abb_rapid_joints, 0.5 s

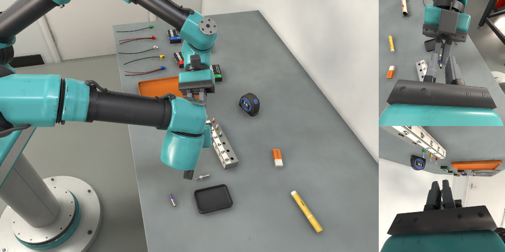R joints -11 53 65 39 52 -111, 769 -11 133, 16 79 -59, -97 0 -26, 8. L joints -7 50 65 51 61 -118, 757 27 177, 12 -90 -42, -97 0 -26, 20. Camera 779 -514 759, -5 63 -77, 99 12 4
T_ROB_R: MoveAbsJ [-10.7,52.7,65.5,39.3,52.1,-110.6], vmax, fine, tool0;
T_ROB_R: g_MoveTo 7.7;
T_ROB_L: MoveAbsJ [-7.5,50.4,64.8,51.2,60.9,-117.8], vmax, fine, tool0;
T_ROB_L: g_MoveTo 19.7;

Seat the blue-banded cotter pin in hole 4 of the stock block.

T_ROB_R: g_MoveTo 0.0;
T_ROB_L: MoveAbsJ [-7.8,51.6,64.4,51.6,60.1,-118.4], vmax, fine, tool0;
